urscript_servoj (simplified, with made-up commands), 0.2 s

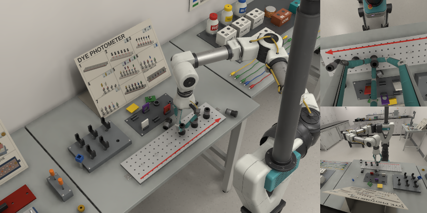R joints 99 37 -93 105 -88 88 -165, 484 -69 69, 0 1 -100, 60 80 1, 18, tips 0 -14 199, 15 9 199, -13 8 199. Torso joints 267. Base. Camera -278 705 1406, 51 -43 -75, -65 -76 0
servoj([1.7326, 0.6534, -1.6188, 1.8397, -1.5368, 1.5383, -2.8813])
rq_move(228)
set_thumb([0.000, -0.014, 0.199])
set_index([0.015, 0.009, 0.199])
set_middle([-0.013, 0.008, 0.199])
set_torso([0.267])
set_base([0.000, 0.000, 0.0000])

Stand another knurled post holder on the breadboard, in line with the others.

servoj([1.7262, 0.6761, -1.6159, 1.8699, -1.5580, 1.5162, -2.9167])
rq_move(250)
set_thumb([0.000, -0.001, 0.194])
set_index([-0.003, -0.003, 0.192])
set_middle([0.004, 0.000, 0.192])
